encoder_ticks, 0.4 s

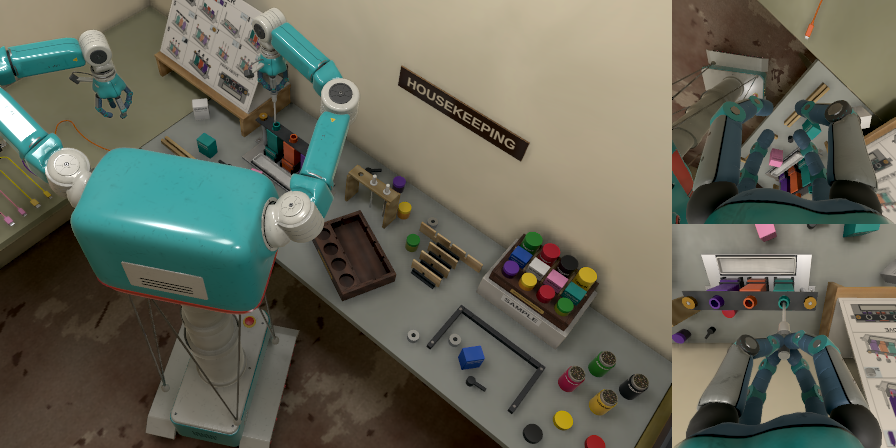R joints 100 32 -70 67 99 -100 42, 532 -87 297, 0 0 -100, 97 26 0, 5, tips 0 -9 123, 9 0 123, 0 9 124, -9 0 123. L joints 103 88 -88 123 -69 84 106, 369 321 270, -1 -1 -100, 60 80 -1, 35, tips 0 24 123, 24 0 123, 0 -24 123, -24 0 123. Torso joints 431. Base. Camera -728 -468 1545, 55 8 -83, 19 -98 4
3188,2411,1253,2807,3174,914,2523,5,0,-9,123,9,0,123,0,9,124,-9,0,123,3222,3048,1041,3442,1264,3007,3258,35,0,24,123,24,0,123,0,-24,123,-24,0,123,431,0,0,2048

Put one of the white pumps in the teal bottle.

3159,2418,1244,2846,3149,941,2541,0,0,10,111,-11,1,110,1,-18,103,15,1,107,3222,3047,1042,3442,1264,3008,3258,35,0,24,123,24,0,123,0,-24,123,-24,0,123,431,0,0,2048
